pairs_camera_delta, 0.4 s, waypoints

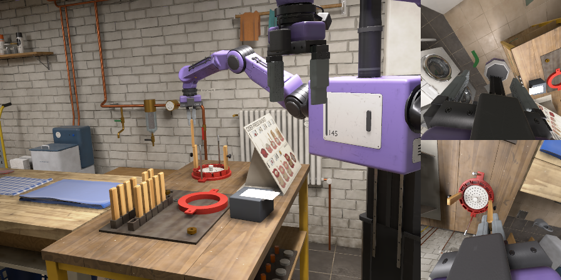R -84 -81 1729, 5 98 19, -100 6 -5, 11. L 153 -78 676, 6 98 19, -52 -13 84, 94. Base. Camera 494, -6 -98 -19

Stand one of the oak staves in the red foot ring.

R: position x=+5 y=+88 z=+17 rotation rx=+0.0 ry=+0.0 rz=+0.0 grip=-11 | L: position x=-1 y=+0 z=+0 | base forward=+0 left=+0 turn_left=+0.0
